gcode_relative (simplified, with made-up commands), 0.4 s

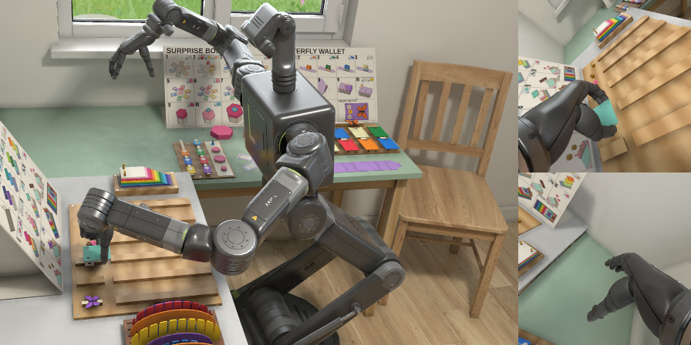R 368 -429 255, 0 0 -100, 100 0 0, 96, tips 15 -12 123, 21 106 124, 4 106 125, -13 107 122, -28 104 102. L 545 171 50, 0 -1 -100, 8 100 -1, 52, tips 15 -13 124, 23 -80 125, 6 -80 125, -10 -43 56, -22 -42 51. Base. Camera 711 1493 1060, -33 -80 -50, -94 33 10

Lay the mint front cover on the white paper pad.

T1 G91 G1 X-0.2 Y-0.3 Z-0.1
T2 G91 G1 X-33.7 Y-85.3 Z11.3 A0.0 B0.0 C0.0 S36.9
T2 M100 (index) 0.1 -1.0 0.0
